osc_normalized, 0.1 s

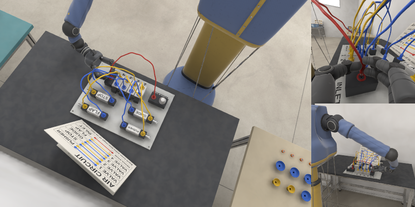R 574 -447 95, 13 97 -22, 99 -12 5, 1, tips 0 -14 158, 15 6 162, -15 13 161. Base. Camera 977 -19 1251, -33 -9 -94, -53 84 10

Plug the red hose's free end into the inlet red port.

[0.000, -0.002, -0.014, 0.000, 0.000, 0.000, 1.00, 0.000, 0.000, 0.000, 0.000, 0.000, 0.000, 0.000, 0.000, 0.000, 0.000, 0.000, 0.000]
